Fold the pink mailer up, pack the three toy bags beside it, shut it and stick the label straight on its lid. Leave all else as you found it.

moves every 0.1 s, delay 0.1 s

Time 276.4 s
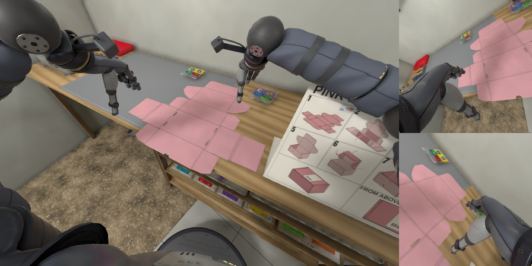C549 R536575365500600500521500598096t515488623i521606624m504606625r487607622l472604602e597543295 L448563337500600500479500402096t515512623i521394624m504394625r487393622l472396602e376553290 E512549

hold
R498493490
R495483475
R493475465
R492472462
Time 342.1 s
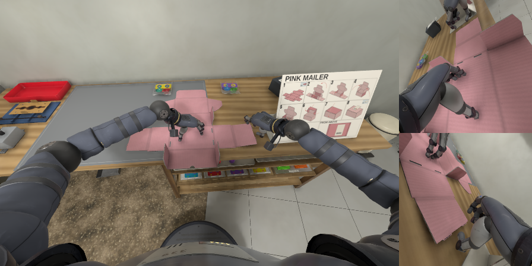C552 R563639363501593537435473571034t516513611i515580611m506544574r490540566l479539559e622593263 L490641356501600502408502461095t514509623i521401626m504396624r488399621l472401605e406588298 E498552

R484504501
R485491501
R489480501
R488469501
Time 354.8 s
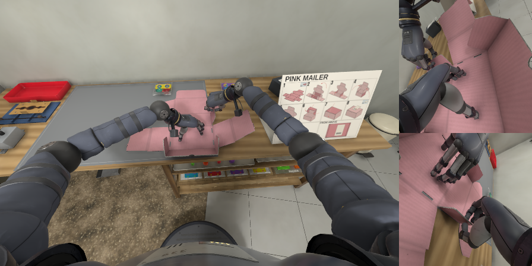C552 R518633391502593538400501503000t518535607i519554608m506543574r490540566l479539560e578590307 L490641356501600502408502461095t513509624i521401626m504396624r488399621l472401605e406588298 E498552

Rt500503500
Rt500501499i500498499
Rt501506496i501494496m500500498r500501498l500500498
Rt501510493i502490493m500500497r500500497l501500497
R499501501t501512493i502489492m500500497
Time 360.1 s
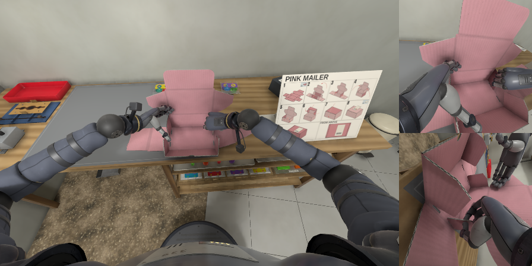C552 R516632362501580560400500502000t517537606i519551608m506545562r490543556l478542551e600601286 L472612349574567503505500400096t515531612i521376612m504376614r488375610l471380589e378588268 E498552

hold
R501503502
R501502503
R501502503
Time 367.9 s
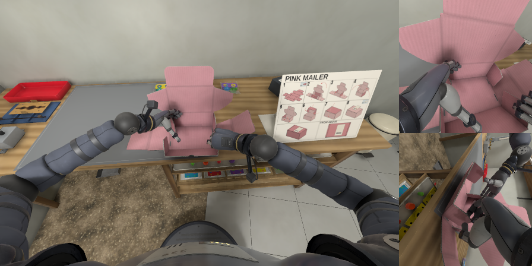C552 R520625339503571571400500504001t518535606i518559608m507544573r490540566l478539560e612602270 L480619352573568497505490401096t515531612i521376612m504375614r488376610l469377586e386593276 E498552

Rt500503500 Lr480509504l513498495
Lr480509503
Rt500502500 Ll513499495
hold
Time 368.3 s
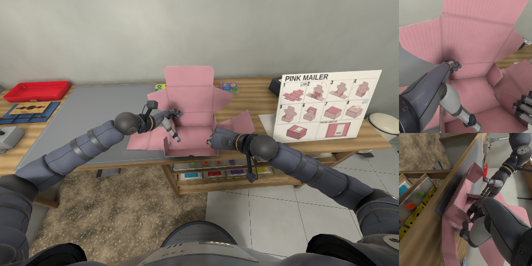C552 R520625339503571571400500504000t518538607i518560608m507544573r490540566l478539560e612602270 L480619352573568497505490401096t515531612i521376612m504375614r488375610l469376585e386593276 E498552

Rt500503500
Rt500503500 Lr480510504l513500496
Rt500503500
Rt500500499i500497499r500500499
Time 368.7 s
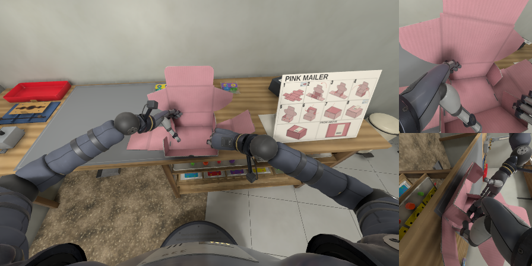C552 R520625338503571571400500504000t518541607i518560608m507544573r490540566l478539560e612602270 L480619352573568497505490401096t515531612i521376612m504375614r488375609l469377585e386593276 E498552

Rt501503497i501493497m500500499r500500498l501501498
Rt501508494i502489494m500500497r500500497
R500503503t501510493i502488493m500500497r500500497l501500497 Ll514500497
R496504503498500500500t500506496i501493496m500500497r500500497l501500497 Lr480509504
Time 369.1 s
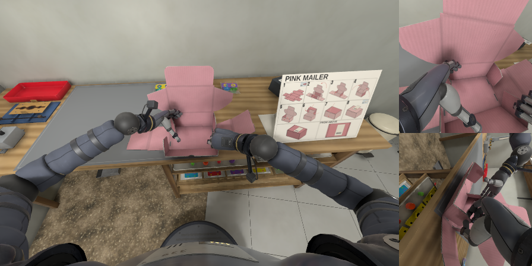C552 R520625339503571571400501504000t518542605i519557607m507544571r490540564l479540558e612602270 L480619352573568497505490401096t515531612i521376612m504375614r488375609l469377586e386593276 E498552

R493506505496500500500t501507496i502492496m500500497r500500497
R494506509489500500500t501509495i502491495m500500497r500500497l500500498
R497505514483500500500t502510495i502490495m500500497r500500497l500500498
R498505518481500500500m500500497l500500498
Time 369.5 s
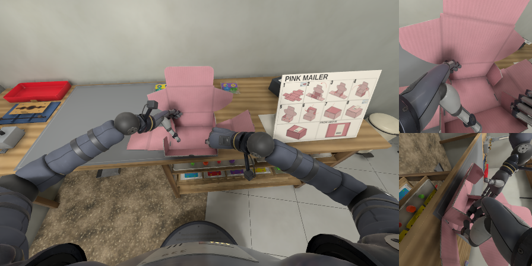C552 R518625340503575566400500504000t517542604i519557607m507544568r490540561l479540555e610602274 L480619352573568497505490401096t515531612i521376612m504375614r488375610l469377586e386593276 E498552

R498506518480500501500m500500497r500501497l500501498
R498507517479500501500m500500497l500501498
R498508516479501500500
R499510518480501500500t504510495m500501498r499501498l500501498
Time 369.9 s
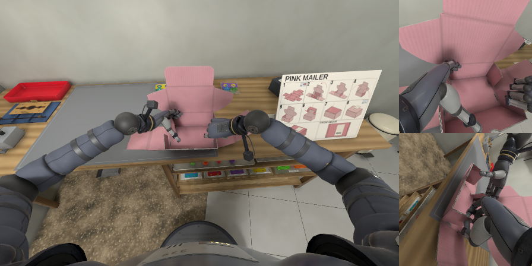C552 R517626345501592539400500504000t516542604i519557607m507544564r491541558l479540553e603598287 L480619352573568497505490401096t515531612i521376612m504375614r488375610l469377586e386593276 E498552

R499513521481500500500
R499517522487500500500 Ll514501497
R499519520493500500500r500502499
R500515512497500500500
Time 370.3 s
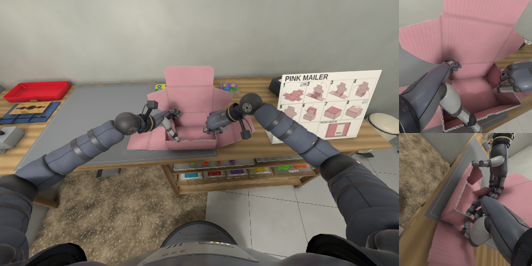C552 R516630351501598519400500504000t516542604i519557607m507545562r490541556l478541551e598596293 L480619352573568497505490401096t515531612i521376612m504375614r488375610l470377586e386593276 E498552

hold
hold
hold
R500505502
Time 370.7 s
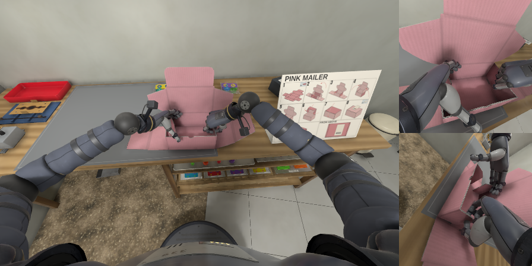C552 R516632354501599517400500503000t516542604i519556607m507545562r490543556l478541551e596597294 L480619352573568497505490401096t515531612i521376612m504375614r488376610l470377586e386593276 E498552

R500503500
hold
R500503501
hold
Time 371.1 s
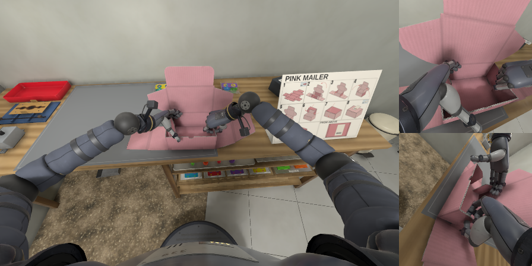C552 R516631353501599517400500504000t516542604i519556607m507545562r490543556l478541551e596597294 L480619352573568497505490401096t515531612i521376612m504375614r488376610l470377586e386593276 E498552

Lr480508503l513500497
hold
R500502500
R500501499
R500501499
Rt505510495
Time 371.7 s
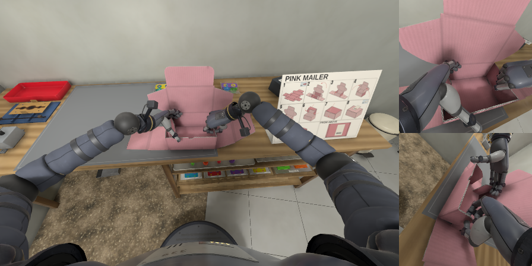C552 R516631353501599517400500504000t516542605i519556607m507545562r490543556l478541551e597596294 L480619352573568497505490401096t515531612i521376612m504375614r488375610l470377586e386593276 E498552

hold
hold
L502515498497502497500
L502517498500502497500l513500496
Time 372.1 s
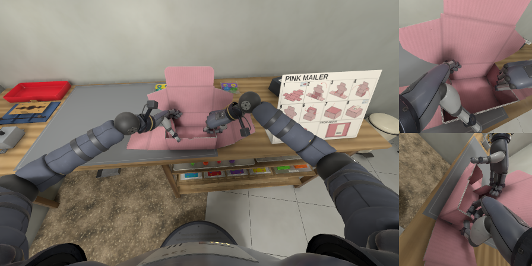C552 R516630352501599517400500504000t517542605i519556607m507545562r490543556l478541551e597596294 L480619352573568498505492400096t515531612i521376612m504375614r488375610l470377586e385593275 E498552

L502517499501502497500
L503518499501502497500
L503518499501502497500r480508503
L503518498501502497500l513499496
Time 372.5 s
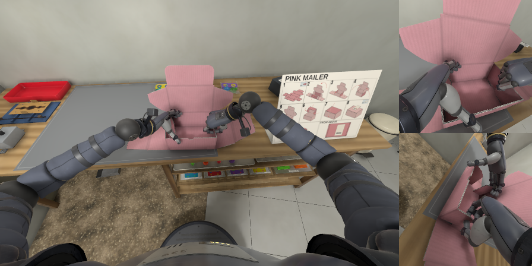C552 R516630352501599517400500504000t517542605i519556607m507545562r490543556l478541551e597596294 L480621352573568506505503400096t515531612i521376612m504375614r488374609l470378586e386596272 E498552

hold
L503514498496502497500
Lr480511504
hold
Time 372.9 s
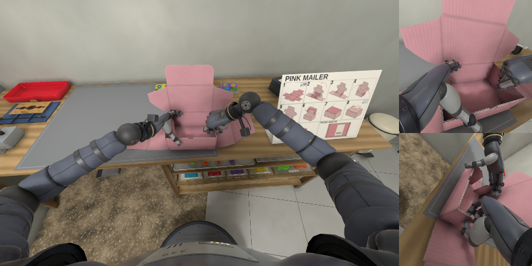C552 R516630352501599517400500504000t517542605i519556607m507545562r490543556l478541551e597596294 L480622352573568509505508400096t515531612i521376612m504375614r488373608l469377586e386598271 E498552

R500501502 Lr480512505
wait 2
Lt499499500r480512505
hold
Lr480513506
Lt499498501
